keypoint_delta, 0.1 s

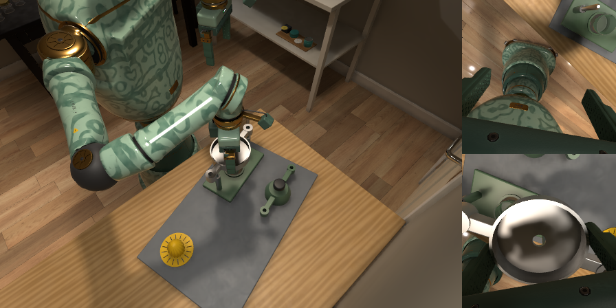R -29 598 412, -1 100 -1, 2 -1 -100, 104. L -56 476 672, 0 100 0, -35 0 -94, 110. Base. Camera 826, -4 83 56, 100 5 0

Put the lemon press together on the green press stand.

R502498542499500492499502513 L500500500500500500500500500
